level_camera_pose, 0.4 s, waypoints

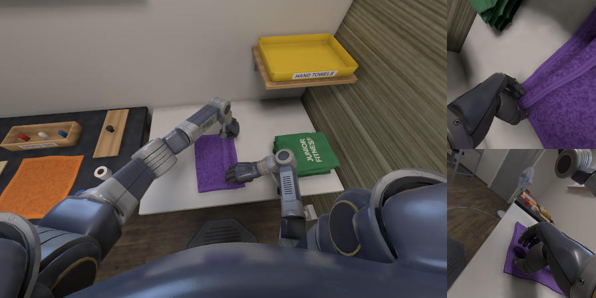R 50 681 221, -37 93 -4, -92 -37 -10, 34, tips 15 22 124, 21 71 125, 4 71 125, -12 71 121, -28 71 109. L 10 681 469, -39 91 15, -92 -37 -11, 34, tips 15 -23 124, 21 -71 125, 4 -71 125, -13 -68 121, -28 -71 109. Base. Head -6 60. Camera 1510, 0 87 50, 100 0 0
R512670305463593496408463490034t500500500i500500500m500500500r500500500l500500500 L503670367461591515408463489034t500500500i500500500m500500500r500500500l500500500 B500500500 E500500

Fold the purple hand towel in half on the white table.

R509655305483598498402483489032t500501500i500499500 L498656366477596513403479489032t501499500i500501500m500501500r500498500l501499500
